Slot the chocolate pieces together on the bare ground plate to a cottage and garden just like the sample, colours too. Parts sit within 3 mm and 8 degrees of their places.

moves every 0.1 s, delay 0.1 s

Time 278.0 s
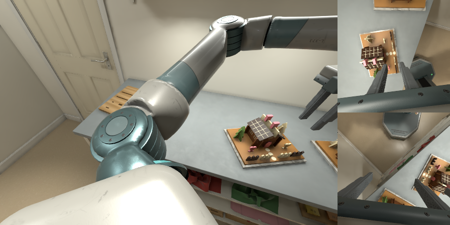C542 R627578274500600500464500593128e626527190 L616586329500600500510500401038e543530372 E569543

hold
hold
hold
hold
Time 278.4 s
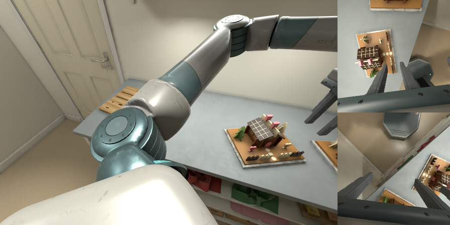C542 R627578274500600500464500593128e626527190 L616586325500600500510500400038e545530370 E569543

hold
hold
hold
hold
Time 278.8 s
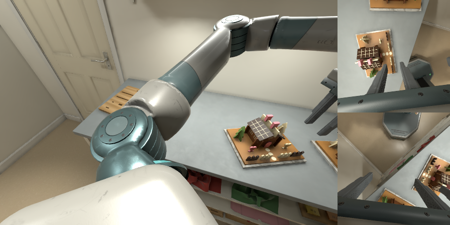C542 R627578274500600500464500593128e626527190 L616586325500600500510500400038e545530370 E569543

hold
hold
hold
hold
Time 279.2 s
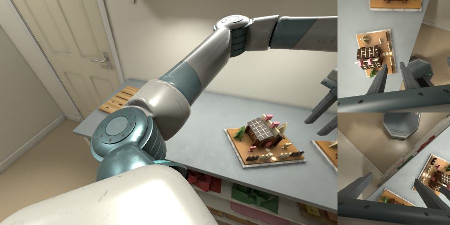C542 R627578274500600500464500593128e626527190 L616586325500600500510500400038e545530370 E569543

done
